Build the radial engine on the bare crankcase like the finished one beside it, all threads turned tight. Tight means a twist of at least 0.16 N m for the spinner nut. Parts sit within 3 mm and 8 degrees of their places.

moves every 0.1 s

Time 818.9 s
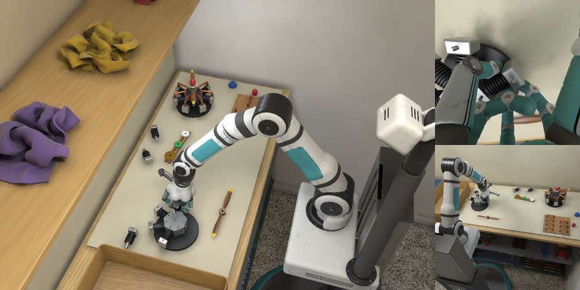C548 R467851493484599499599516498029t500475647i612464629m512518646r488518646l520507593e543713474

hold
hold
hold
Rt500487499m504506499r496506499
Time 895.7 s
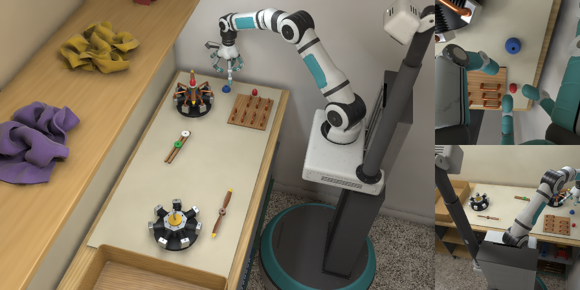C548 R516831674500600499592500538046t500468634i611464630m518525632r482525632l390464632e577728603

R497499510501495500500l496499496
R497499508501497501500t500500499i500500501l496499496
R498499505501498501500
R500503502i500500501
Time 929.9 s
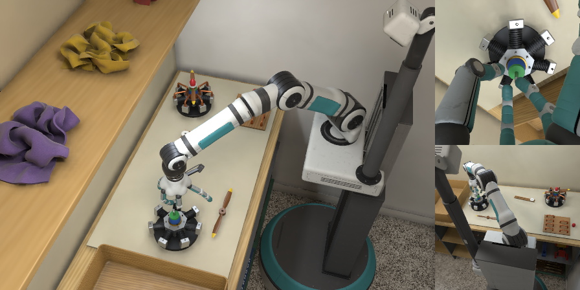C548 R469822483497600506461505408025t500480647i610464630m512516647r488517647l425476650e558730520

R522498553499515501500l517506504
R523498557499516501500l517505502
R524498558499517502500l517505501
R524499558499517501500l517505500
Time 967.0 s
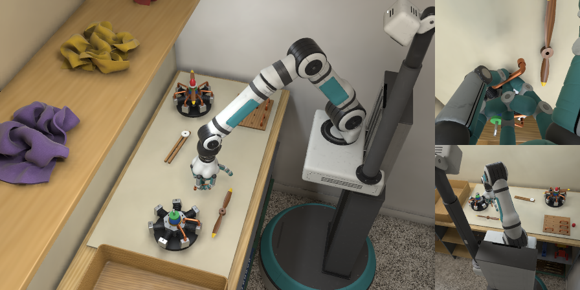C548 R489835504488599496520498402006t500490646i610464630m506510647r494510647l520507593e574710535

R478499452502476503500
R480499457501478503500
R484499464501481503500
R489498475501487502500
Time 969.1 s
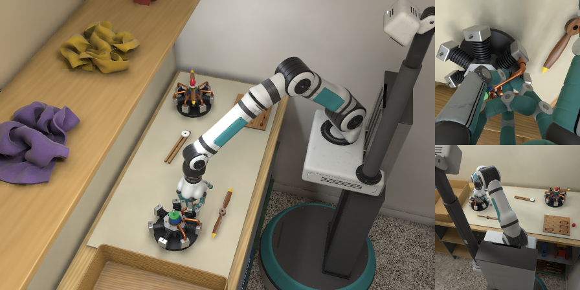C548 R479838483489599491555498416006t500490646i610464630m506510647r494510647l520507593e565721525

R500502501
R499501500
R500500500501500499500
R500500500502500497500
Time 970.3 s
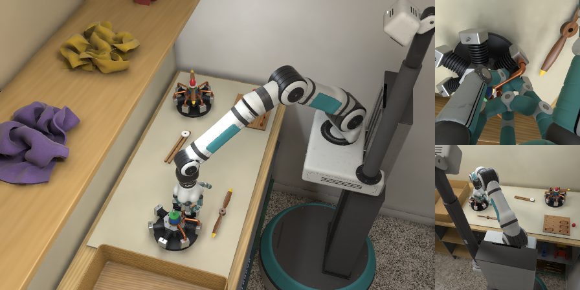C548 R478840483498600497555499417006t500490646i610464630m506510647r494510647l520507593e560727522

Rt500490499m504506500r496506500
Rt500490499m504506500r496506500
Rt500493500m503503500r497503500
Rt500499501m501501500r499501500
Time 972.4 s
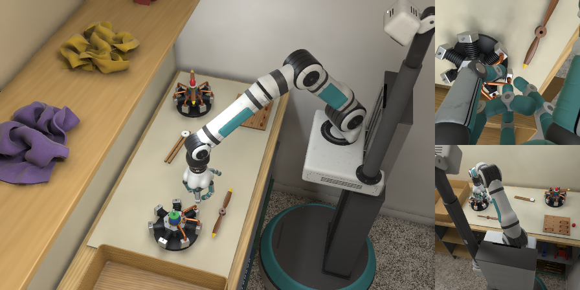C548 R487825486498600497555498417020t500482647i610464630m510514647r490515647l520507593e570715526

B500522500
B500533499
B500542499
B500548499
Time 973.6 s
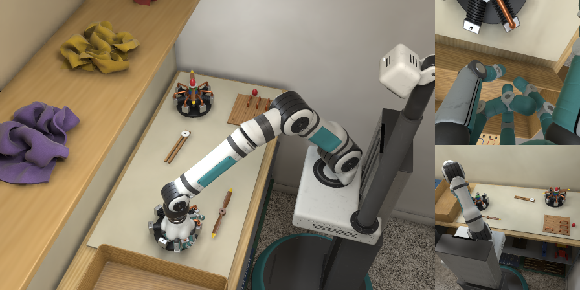C548 R472825438498600497555499416020t500482647i610464630m510514647r490515647l520507593e556715479

hold
hold
hold
hold
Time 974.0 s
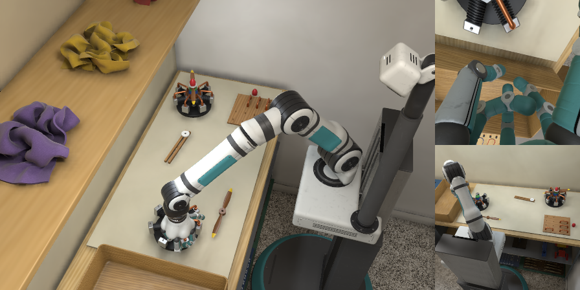C548 R473825439498600497555498416020t500482647i610464630m510514647r490515647l520507593e556715478

hold
hold
hold
R505499508500503500500
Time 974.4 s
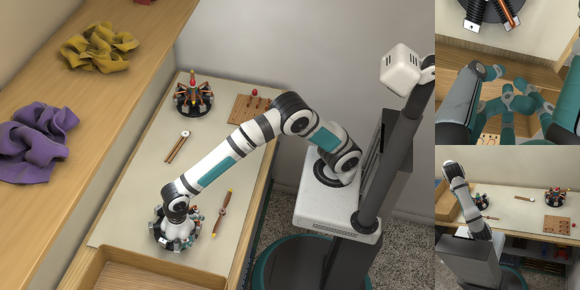C548 R473825438498600497554499416020t500482647i610464630m510514647r490515647l520507593e556715478

R509499517500506500500
R516499531500511500500
R521498544500517500500
R526498553500520499500
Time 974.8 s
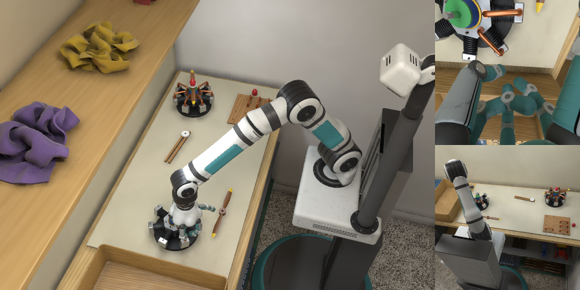C548 R479825453498600497537498407020t500482647i610464630m510514647r490515647l520507593e561710484

R528498557500522499500
R529499558500522499500
R529499558500522499500
R529499559501523499500
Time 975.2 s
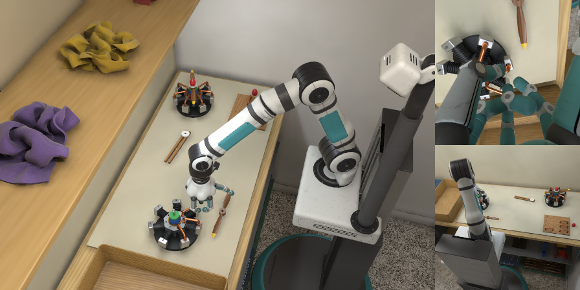C548 R491825479498600497504497400020t500482647i610464630m510514647r490515647l520507593e572702494

R529499559501523499500
R529499558501522499500
R528499558500522499500
R528499558500522499500
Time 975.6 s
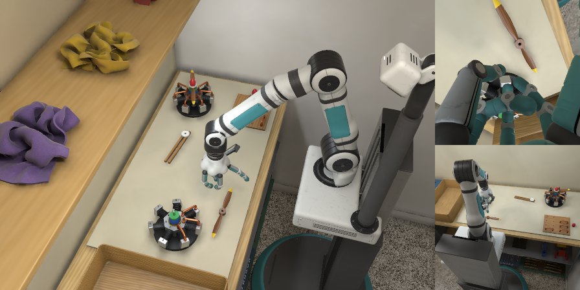C548 R503825504499600497470497405020t500482647i610464630m510514647r490515647l520507593e582698502

R528499559501522499500
R529499559501522499500
R529499559501523499500
R528499559501523499500
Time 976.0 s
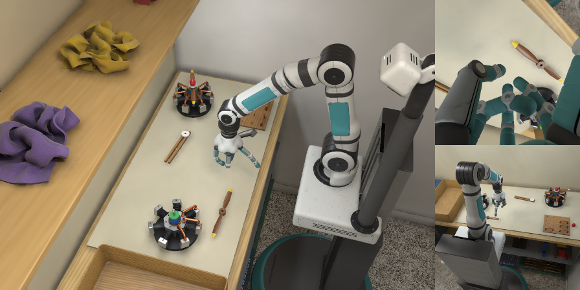C548 R515825530499600498439497420020t500482647i610464630m510514647r490515647l520507593e589696507

R527499559501522499500
R528499559501522499500
R528499559501522499500
R528499559501522499500
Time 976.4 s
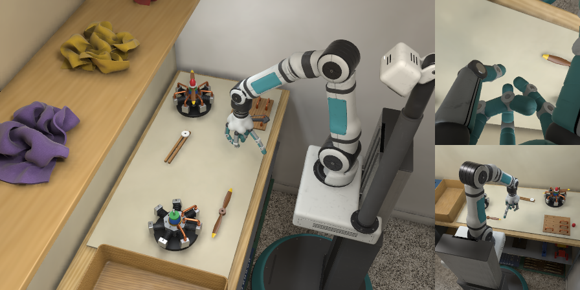C548 R527825555499600498417498445020t500482647i610464630m510514647r490515647l520507593e592696512

R528500559501522499500
R528499559501523499500
R528499559501523499500
R527500559502522499500
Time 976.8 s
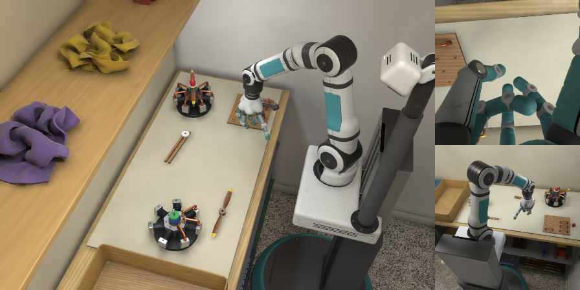C548 R537825577499600498404499472020t500482647i610464630m510514647r490515647l520507593e591698520

R527504560502522499500
R527514560501522499500
R527526559501522499500
R526537555501521500500
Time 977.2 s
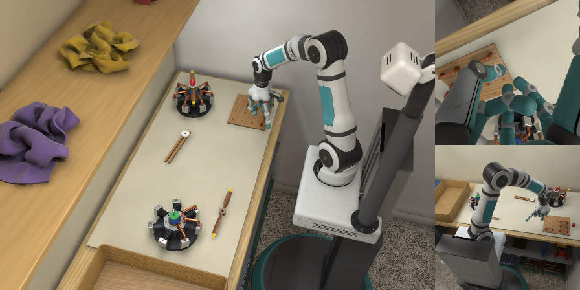C548 R550833605500600499400500509020t500482647i610464630m510514647r490515647l520507593e588703535

R523541550501519500500
R517534536501514499500
R510522522501508499500
R504510510502503500500
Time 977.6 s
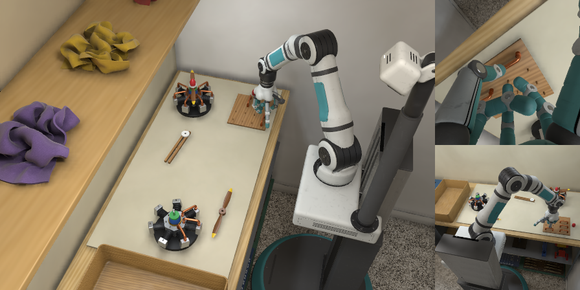C548 R557846619500600499404500527020t500482647i610464630m510514647r490515647l520507593e586713551

hold
hold
R500499499500500500500
hold
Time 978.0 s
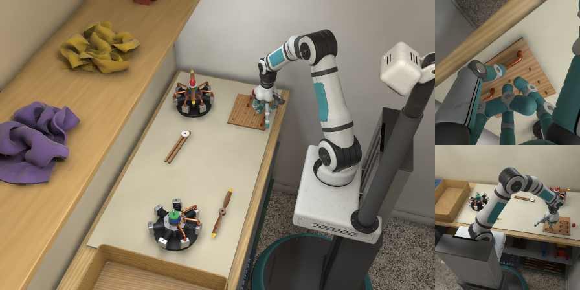C548 R557846620500600500404500528020t500482647i610464630m510514647r490515647l520507593e586713552

R500500500
R499506499
R498513499
R498516499
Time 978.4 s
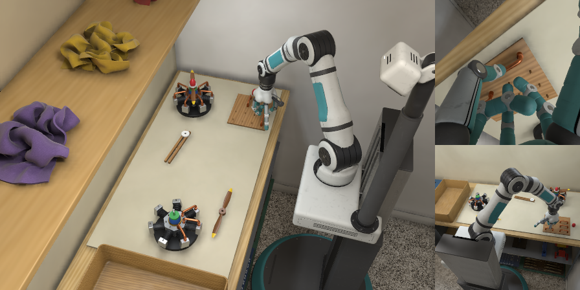C548 R556850620500600500404500528020t500482647i610464630m510514647r490515647l520507593e585715553

R500516499
R501513499
R501510499
R500506499
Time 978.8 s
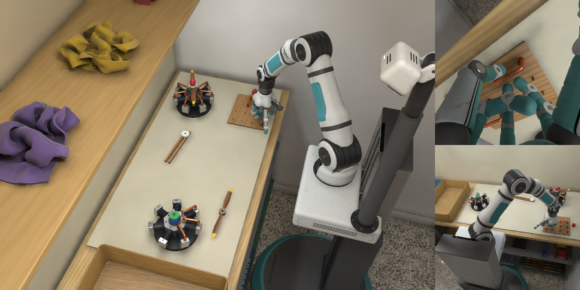C548 R556856620500600500404500527020t500482647i610464630m510514647r490515647l520507593e584718556

R501504499
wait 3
R500499499
hold
R500499498
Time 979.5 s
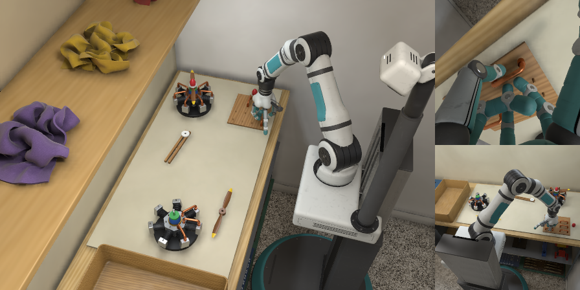C548 R556856620500600500404500527020t500482647i610464630m510514647r490515647l520507593e583718557

hold
R500499498
hold
hold
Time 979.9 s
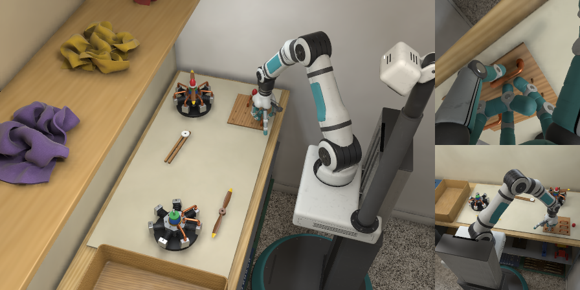C548 R555856619500600500404500527020t500482647i610464630m510514647r490515647l520507593e583718557

Rt500508500m496494500r504494500
hold
Rr504494499
hold
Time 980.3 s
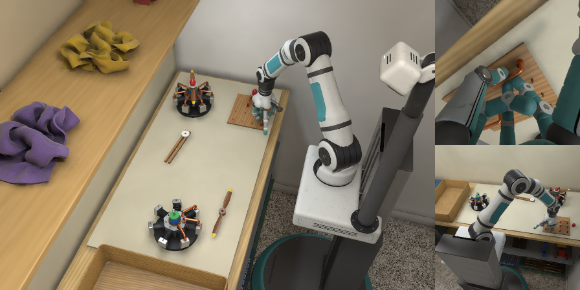C548 R555856619500600500404500527009t500488648i610464630m507510648r493510647l520507593e583718557

Rt500504498m497496498r502497499
Rt500505497m496494497r503495498
Rt500507496m495493496r504493497
Rt500508495m494492495r505492496
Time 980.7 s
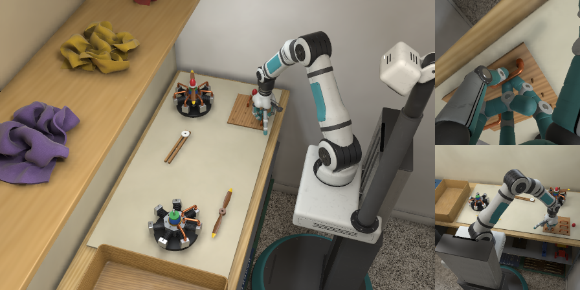C548 R555856619500600500404500527007t500489647i610464630m507509647r493509648l520507593e583718557

Rt500509495m493491494r506491495
Rt500510494r507491494
hold
hold
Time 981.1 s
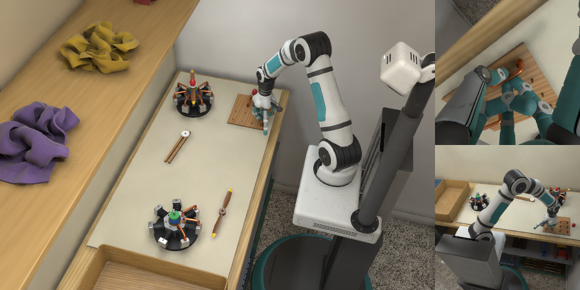C548 R555856619500600500404500527006t500489647i610464630m506508647r494508647l520507593e583718557

R501494499
R501487499
R499475497
R497465494500501500500
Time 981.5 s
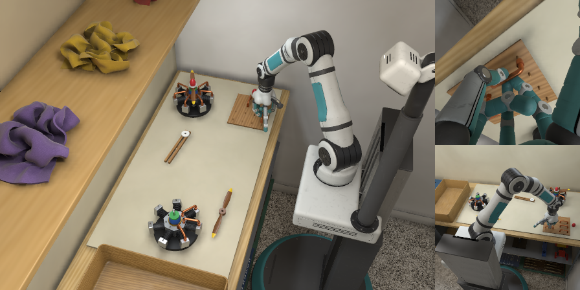C548 R555849619500600500404500528006t500489647i610464630m506508647r494508647l520507593e584715554

R491459486500503500500
R484457477500505499500
R476460467500507499500
R470467459500509499500
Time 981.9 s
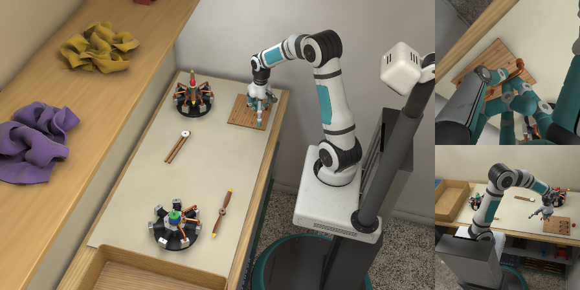C548 R547832607501600501407501536006t500489647i610464630m506508647r494508647l520507593e586706540

R467479455500510499500
R467489455500510499500
R467495455499510499500
R467498455499511499500
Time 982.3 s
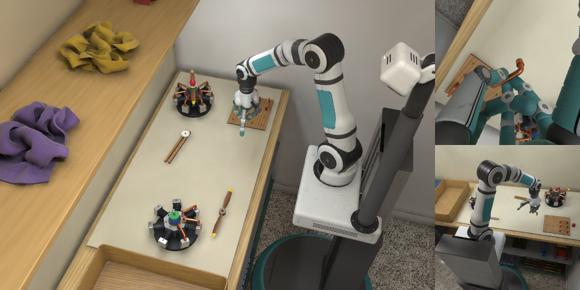C548 R532827588503600501413502550006t500489647i610464630m506508647r494508647l520507593e584702529

R468500455500511499500
R468500455500510499500
R467499455500510499500
R467499456500510499500
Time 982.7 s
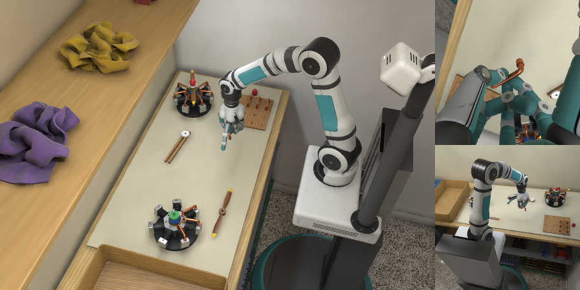C548 R518827568506600501422504563006t500489647i610464630m506508647r494508647l520507593e580701522

R468500456500510499500
R468500455500510500500
R468499455500510500500
R468499456500510499500
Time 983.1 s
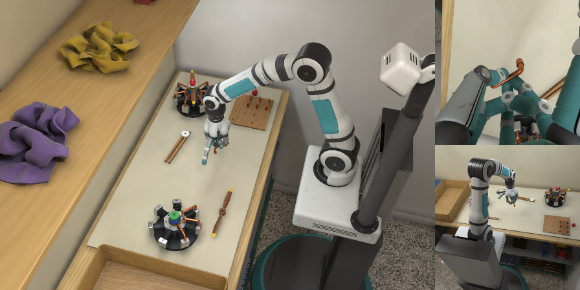C548 R504827548507600501433504574006t500489647i610464630m506508647r494508647l520507593e574702517

R468499456500511499500
R467499456501511500500
R468499456501510500500
R468499456500510499500
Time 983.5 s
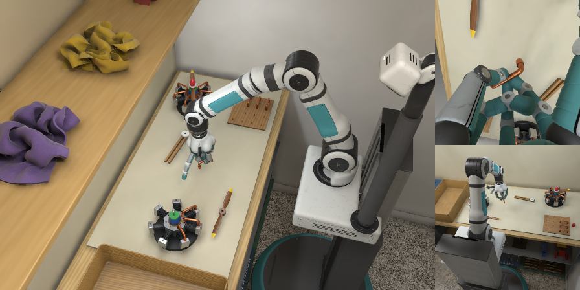C548 R489828528509600502446504584006t500489647i610464630m506508647r494508647l520507593e566705511

R468499456500510499500
R467499456501510500500
R468499456501510500500
R468499456500510499500
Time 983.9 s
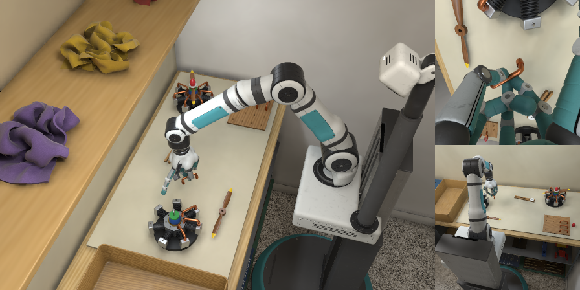C548 R475827509511599502459503591006t500489647i610464630m506508647r494508647l520507593e556711505

R468499456500510499500
R468499456501510500500
R468499457501510500500
R468499457501510499500
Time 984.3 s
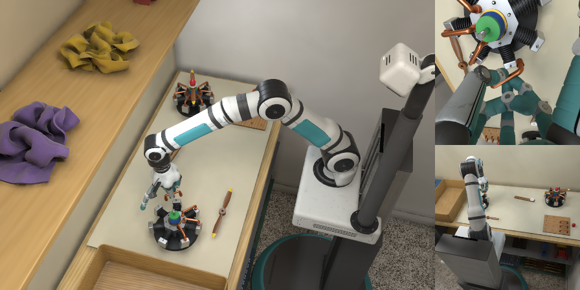C548 R460827489513599502474502596006t500489647i610464630m506508647r494508647l520507593e545720497

R469500459501510499500
R472502462501509500500
R479508470501507500500
R486515480500505500500
